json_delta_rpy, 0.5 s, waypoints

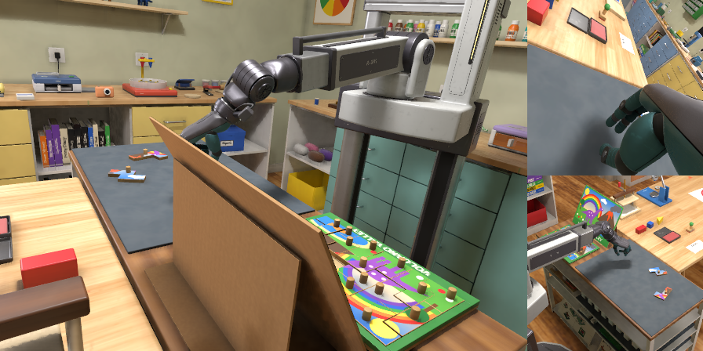R 669 -172 77, -2 0 -100, 68 -73 -1, 24, tips 15 28 122, 24 67 123, 6 67 123, -8 31 79, -18 32 70. Base. Camera 1194 398 360, -76 -56 -34, -62 78 9

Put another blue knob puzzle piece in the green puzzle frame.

{"arm": {"position": {"x": 23.4, "y": -190.3, "z": -5.1}, "rotation": {"roll": 0.2, "pitch": -1.4, "yaw": 0.8}, "thumb": {"thumb_x": 0.2, "thumb_y": 0.5, "thumb_z": 0.0}, "index": {"index_x": 0.0, "index_y": -0.1, "index_z": 0.0}, "middle": {"middle_x": 0.0, "middle_y": -0.2, "middle_z": 0.0}, "ring": {"ring_x": 0.0, "ring_y": -0.2, "ring_z": -0.5}, "little": {"little_x": 0.3, "little_y": 0.3, "little_z": 0.6}}, "base": {"forward": 0.2, "left": -0.1, "turn_left": 0.0}}
